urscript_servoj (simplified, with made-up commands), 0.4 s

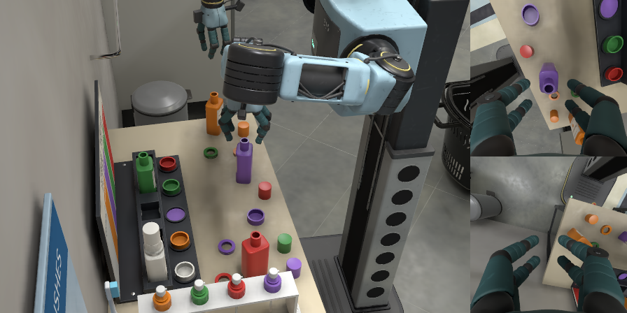R joints 113 86 -111 136 92 -90 -58, 336 -294 999, 0 0 -100, -32 95 0, 28, tips 19 -22 131, 19 22 131, -19 22 131, -19 -22 131. L joints 111 19 -114 127 -84 65 88, 295 23 948, 1 0 -100, 96 -26 0, 54, tips 19 35 130, 19 -35 131, -19 -35 131, -19 35 131. Torso joints 722. Base. Camera 460 1059 1789, -10 -75 -66, -99 13 0
right: servoj([1.9732, 1.4992, -1.9409, 2.3782, 1.6094, -1.5712, -1.0183])
right: rq_move(192)
right: set_thumb([0.019, -0.022, 0.131])
right: set_index([0.019, 0.022, 0.131])
right: set_middle([-0.019, 0.022, 0.131])
right: set_ring([-0.019, -0.022, 0.131])
left: servoj([1.9307, 0.3294, -1.9893, 2.2181, -1.4689, 1.1384, 1.5288])
left: rq_move(132)
left: set_thumb([0.019, 0.035, 0.130])
left: set_index([0.019, -0.035, 0.131])
left: set_middle([-0.019, -0.035, 0.131])
left: set_ring([-0.019, 0.035, 0.131])
set_torso([0.722])
set_base([0.000, 0.000, 0.0000])

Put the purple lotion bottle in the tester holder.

right: servoj([1.9733, 1.4994, -1.9407, 2.3771, 1.6095, -1.5714, -1.0195])
right: set_index([0.019, 0.022, 0.132])
right: set_ring([-0.019, -0.022, 0.132])
left: servoj([1.8505, 0.2835, -2.0772, 2.1850, -1.5932, 1.0748, 1.5730])
left: rq_move(134)
left: set_thumb([0.019, 0.034, 0.130])
left: set_index([0.019, -0.033, 0.131])
left: set_middle([-0.019, -0.033, 0.131])
left: set_ring([-0.019, 0.033, 0.131])
set_base([0.000, 0.000, 0.0001])
